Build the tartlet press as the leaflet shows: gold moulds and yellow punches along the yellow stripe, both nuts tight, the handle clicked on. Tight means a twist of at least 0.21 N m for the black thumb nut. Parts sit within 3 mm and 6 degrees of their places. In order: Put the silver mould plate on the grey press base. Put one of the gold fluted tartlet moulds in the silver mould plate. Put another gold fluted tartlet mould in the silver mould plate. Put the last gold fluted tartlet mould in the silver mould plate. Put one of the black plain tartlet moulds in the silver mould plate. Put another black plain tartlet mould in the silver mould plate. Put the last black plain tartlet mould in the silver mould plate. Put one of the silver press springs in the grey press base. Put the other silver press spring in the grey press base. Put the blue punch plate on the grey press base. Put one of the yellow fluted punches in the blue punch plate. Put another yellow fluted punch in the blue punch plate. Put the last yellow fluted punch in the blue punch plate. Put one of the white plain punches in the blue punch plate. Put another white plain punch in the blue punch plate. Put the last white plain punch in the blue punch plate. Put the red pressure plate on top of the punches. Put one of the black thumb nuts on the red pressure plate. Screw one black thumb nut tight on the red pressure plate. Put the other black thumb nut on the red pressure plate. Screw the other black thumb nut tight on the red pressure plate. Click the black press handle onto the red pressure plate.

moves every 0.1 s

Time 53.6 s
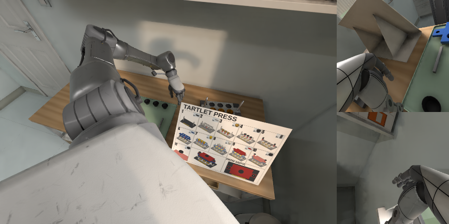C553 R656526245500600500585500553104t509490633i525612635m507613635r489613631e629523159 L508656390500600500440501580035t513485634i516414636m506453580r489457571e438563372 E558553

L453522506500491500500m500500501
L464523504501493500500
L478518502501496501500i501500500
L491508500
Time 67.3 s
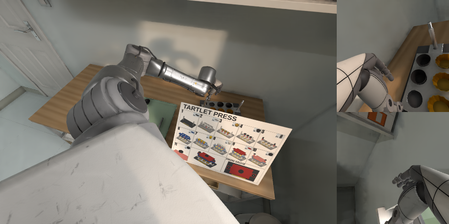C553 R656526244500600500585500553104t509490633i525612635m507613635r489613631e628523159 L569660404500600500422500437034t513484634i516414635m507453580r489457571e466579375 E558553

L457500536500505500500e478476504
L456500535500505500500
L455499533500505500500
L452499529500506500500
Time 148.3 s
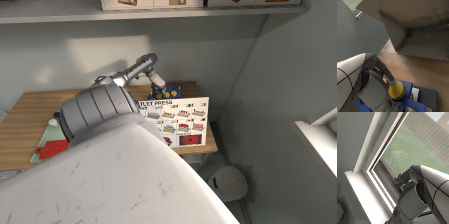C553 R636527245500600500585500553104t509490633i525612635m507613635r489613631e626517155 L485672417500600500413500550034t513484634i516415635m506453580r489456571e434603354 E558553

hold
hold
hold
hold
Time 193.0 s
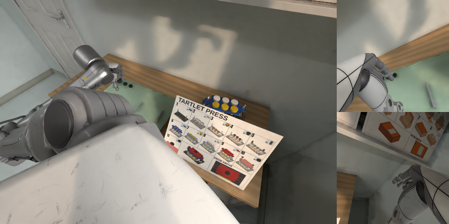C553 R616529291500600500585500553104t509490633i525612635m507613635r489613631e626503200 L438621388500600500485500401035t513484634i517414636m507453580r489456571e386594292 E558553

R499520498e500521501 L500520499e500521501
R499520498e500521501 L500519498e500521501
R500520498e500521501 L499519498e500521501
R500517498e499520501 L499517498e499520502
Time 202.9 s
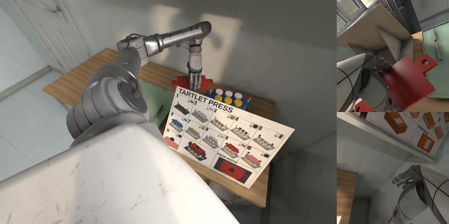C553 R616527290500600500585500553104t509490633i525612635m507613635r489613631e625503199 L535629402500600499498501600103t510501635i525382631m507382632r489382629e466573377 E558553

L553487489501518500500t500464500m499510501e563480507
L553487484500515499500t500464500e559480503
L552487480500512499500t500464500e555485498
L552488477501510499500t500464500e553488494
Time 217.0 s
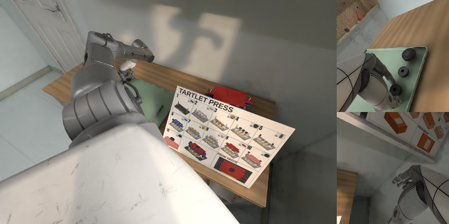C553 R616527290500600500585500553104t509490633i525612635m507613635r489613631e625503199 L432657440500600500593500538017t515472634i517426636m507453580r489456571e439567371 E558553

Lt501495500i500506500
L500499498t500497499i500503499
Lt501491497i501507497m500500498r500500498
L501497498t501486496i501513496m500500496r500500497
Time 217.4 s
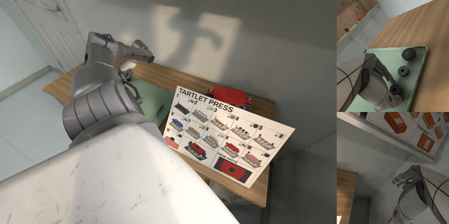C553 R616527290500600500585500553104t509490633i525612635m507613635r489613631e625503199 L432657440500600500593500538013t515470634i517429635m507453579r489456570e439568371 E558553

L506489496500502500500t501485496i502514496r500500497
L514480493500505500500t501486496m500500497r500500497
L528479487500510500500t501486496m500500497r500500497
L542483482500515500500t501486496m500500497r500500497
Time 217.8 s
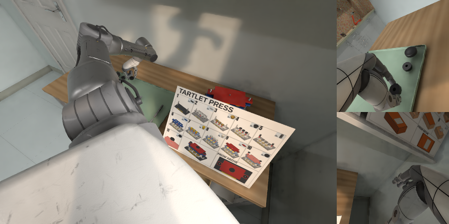C553 R616527290500600500585500553104t509490633i525612635m507613635r489613631e625503199 L441651437499600500596501528012t515469634i517429635m507453575r489456566e435560371 E558553

L549486480500517500500t501487497m500500497r500499497
L551488480500518499500t501487497m500500497r500499497
L551489480499518499500t501487497m500500497r500499497
L550488480499517499500t501486496m500500497r500499497
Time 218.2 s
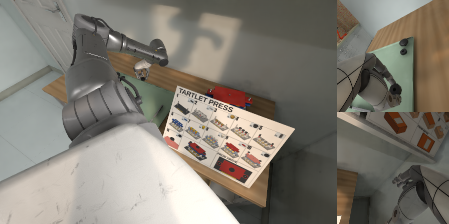C553 R616527290500600500585500553104t509490633i525612635m507613635r489613631e625503199 L462646429499600500600501502012t515469634i517430635m507453571r489455562e434554371 E558553

L551487480499517499500t501486496m500500497
L550487480500517500500t501486496m500499498r500499499e512502505
L550488480500517500500t501487496m500499498r500499499
L550488480500517499500t501487496m500499499
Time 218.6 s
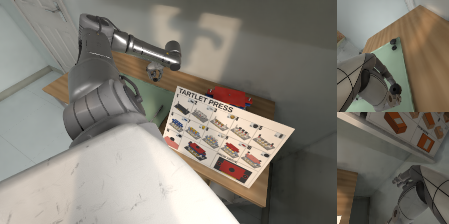C553 R616527290500600500585500553104t509490633i525612635m507613635r489613631e625503199 L483641421499600501597501477012t515469634i517429635m507452568r489454560e438555373 E558553

L551489479499516499500t501487497
L550488480499514500500t501487497
L550488480500513500500t501487497
L549488480500513499500t501486496
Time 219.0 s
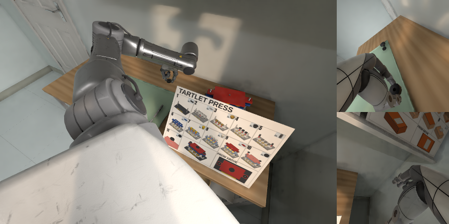C553 R616527290500600500585500553104t509490633i525612635m507613635r489613631e625503199 L504637413499600501590501457013t515469634i517430635m507452568r489454560e446560375 E558553

L550488479500512499500t501486496
L550488480500511500500t501486496
L550488480500510500500t501487497e539507507
L550488480500509500500t501487497e542494508
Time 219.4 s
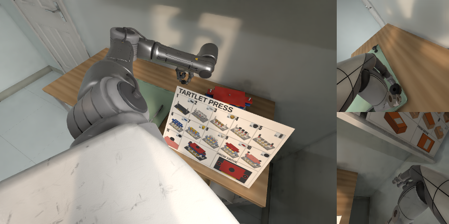C553 R616527290500600500585500553104t509490633i525612635m507613635r489613631e625503199 L523633406499600500583501445012t515469634i517429635m507452568r489454560e459565378 E558553

L550488479500508499500t501487497e545488507
L550488479499507499500t501487496e548483506
L549487480499506499500t501487496e548480504
L549487480500505500500t501487496e550479501
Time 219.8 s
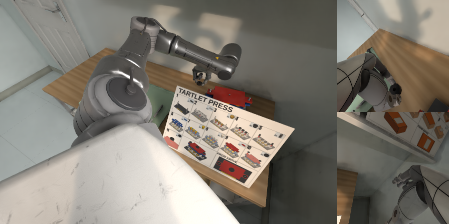C553 R616527290500600500585500553104t509490633i525612635m507613635r489613631e625503199 L546628397500600500577500436012t515469634i517430635m507452568r489454560e478558380 E558553

L550487479500505500500t500487497e554479497
L550487479500504500500t500487497e554477494
L549487480500503499500t500487497e553479491
L549487480500502499500t500487496e553483488
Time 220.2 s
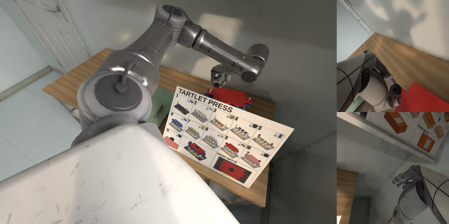C553 R615528290500600500585500553104t509490633i525612635m507613635r489613631e625503199 L567623389500600500573501432012t515469634i517430635m507452568r489454560e499550378 E558553

Re500501502 L550486480500502499500t501487496e553482483
L549487479500502500500t500487496e552485480
L550487479500502500500t500487497e552486476
L549488479500502499500t500487497e550491474
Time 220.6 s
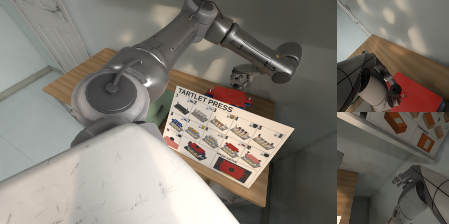C553 R615527290500600500585500553104t509490633i525612635m507613635r489613631e624503199 L589618380499600500571501430012t515469634i517430635m507452568r489454560e520542370 E558553

L550492480500502499500t500487497e548499471
L547499481501502499500t500487496e547509469
L535511485t500487496e536516474
L521518490500501499500t500487496e524517482
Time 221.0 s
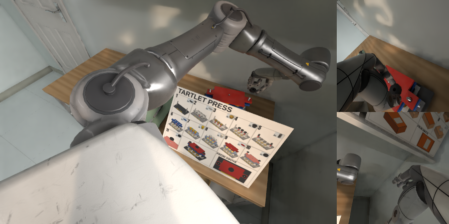C553 R615528290500600500585500553104t509490633i525612635m507613635r489613631e624503200 L606620374499600500570501429012t515469634i517430635m507452568r489454560e538544359 E558553

L508515495500501499500t500487497
Lt500487497
Lt500487497
L498499500t500487496
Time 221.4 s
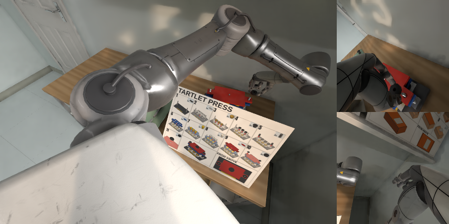C553 R615527290500600500585500553104t509490633i525612635m507613635r489613631e624502199 L608622373500600500569500428012t515469634i517430635m507452568r489454560e540545357 E558553

L499501500t500487496
L499509500t500487496
L498517499t500487497
L497519499t500487497
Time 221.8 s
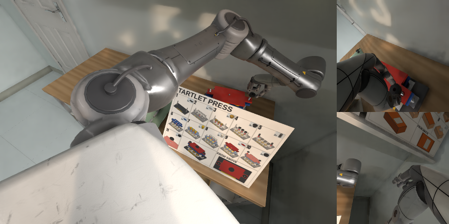C553 R615527290500600500585500553104t509490633i525612635m507613635r489613631e624503200 L607626373500600500569500428012t515469634i517430635m507452568r489454560e540548356 E558553

L498515500t500487497
L498512500t500487496
L499510499t500487496
L499505498t500487496
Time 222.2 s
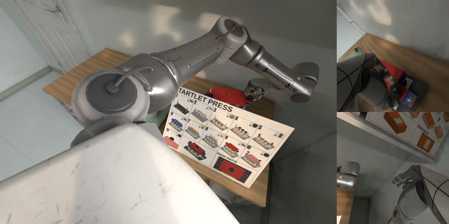C553 R615527290500600500585500553104t509490633i525612635m507613635r489613631e624502200 L607632373500600500569500428012t515469634i517430635m507452568r489454560e541552356 E558553

Lt500487497
Lt500487497
Lt500487497
L499501499500504500500t501484496i502516496
L499501500500522500500t501477492i503522492
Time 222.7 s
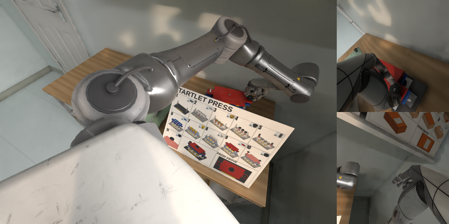C553 R615527290500600500585500553104t509490633i525612635m507613635r489613631e624503200 L607632373500600500568500427012t515469634i517430635m507452568r489454560e541552356 E558553

L499501500500542500500t502476492i504524491e478488519
L498501500500553500500t502476492
L498500499499556500500t502476492
L499501499499556499500t502475492e460488525
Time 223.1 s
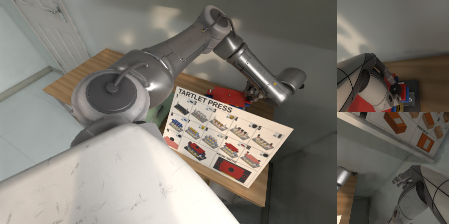C553 R615528291500600500585500553104t509490633i525612635m507613635r489613631e625503200 L607633374500600501516501401011t515469634i518430635m507452568r489454560e529547366 E558553

L499501499499556499500t502475492
L499500499499556499500t502475492
L499500499499556499500t502475492e462492516
L499500499499556499500t502475492
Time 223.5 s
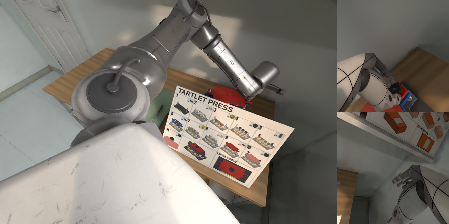C553 R615527291500600500585500553104t509490633i525612635m507613635r489613631e625503200 L608633374499600500433500426011t515469634i518431635m507452568r489454560e512542374 E558553

L499500498499555499500t502475492
L498501498499553500500t502475492e496480500
L498502496499551500500t502475492
L499502496499544499500t502476492
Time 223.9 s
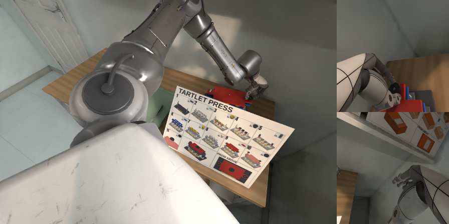C553 R615527291500600500585500553104t509490633i525612635m507613635r489613631e625503199 L608633373499600500401499485011t516468634i518430635m507452568r489454560e510532374 E558553

L501499499500535498500t502477492i502525491e551463469
L501497500500530499500t502477492e535492481
L499499499500531501500t503475491i503522492e521513492
L499499500499540501500t503474491i504520493e517529496
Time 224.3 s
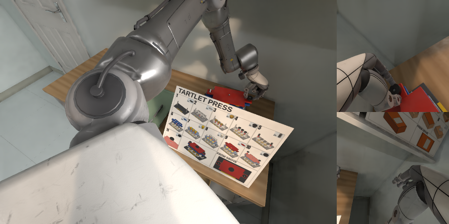C553 R615527291500600500585500553104t509490633i525612635m507613635r489613631e624503200 L608633373501600501409500541012t515470634i517432634m507452568r489454560e523525367 E558553

L499499499499549500500t503474491e520546497
L499499499500552501500t503474491e523557493
Re501502501 L499499499500550501500t502478493i501518494e529565485
L498499499500533501500t501491498i500508498
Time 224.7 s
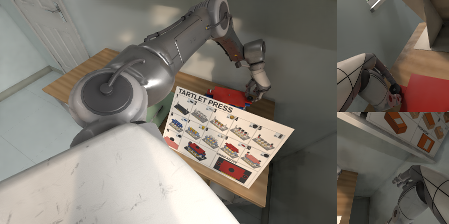C553 R615527290500600500585500553104t509490633i525612635m507613635r489613631e625503199 L608633373501600500450500587011t515469634i518431635m507452568r489454560e531544364 E558553

L498499499500514501500t500501500i500501500
Lt500501500i501500500
Lt500501500
Lt500501500i501500500
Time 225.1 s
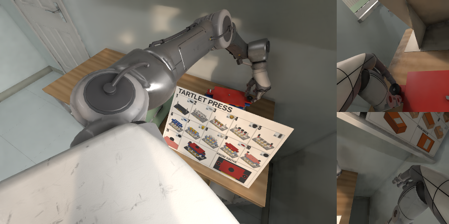C553 R615527290500600500585500553104t509490633i525612635m507613635r489613631e624503200 L607633373500600500470500595015t515471634i518429635m507452568r489454560e533548362 E558553

Lt500502500i501499500
Lt499505500i500496500m500501502r500501502
L499499499i499494499m500501506r500501506
Li498495500m500501506r500501507
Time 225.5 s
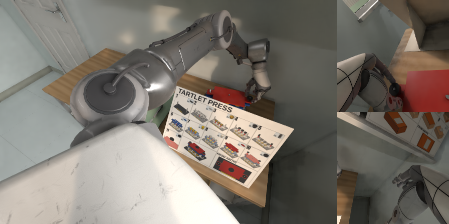C553 R615527290500600500585500553104t509490633i525612635m507613635r489613631e624503199 L607633373500600500470500595020t514475634i518425635m507453570r489455563e533549362 E558553

L499499498500499500500t500501500i499498500m500500507r500501506e502511499
L498500499500482500500i499500500m500500506r500501505e481500513
L498499499500460500500m500500505r500501504e459485526
L498496499500447499500
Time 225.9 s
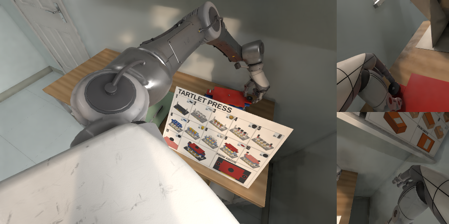C553 R615528290500600500585500553104t509490633i525612635m507613635r489613631e624503199 L607635373499600500437499578022t514476634i516423635m507453579r489456571e524546368 E558553

L498496498500444499500
L500496498500443499500
L501498497500443499500
L501498496500443499500
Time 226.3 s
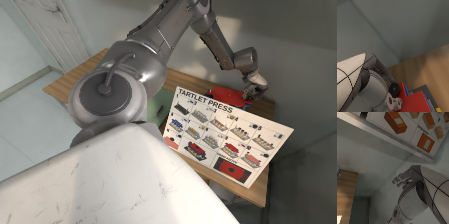C553 R615528290500600500585500553104t509490633i525612635m507613635r489613631e625503199 L608634373499600499400499507022t514476634i516423635m507453579r489456571e514532372 E558553

L501498497501444499500e526463480
L500497499502443499500m500500501e530475479
L497499501502443500500e526492484
L496500500502443501500e522512491
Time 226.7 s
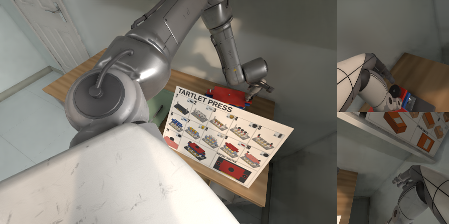C553 R615527290500600500585500553104t509490633i525612635m507613635r489613631e624503200 L608633374502600499427501432022t514476634i516423635m507453580r489456571e522521366 E558553

L497500499501443502500e521529495
L496501498501443503500
L497501498501443502500
L499499497501444502500
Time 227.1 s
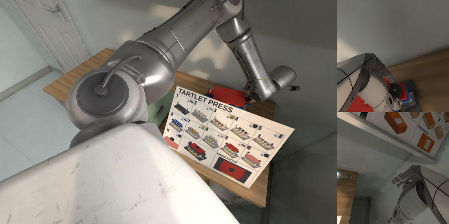C553 R615527290500600500585500553104t509490633i525612635m507613635r489613631e624503199 L607633374502600499500499400022t514476634i516423635m507453580r489456571e532530362 E558553

L499499497501444502500
L499499497501443502500e540524468
L499500497501443502500t500499500
L500499497500444501500t501496500i500503500
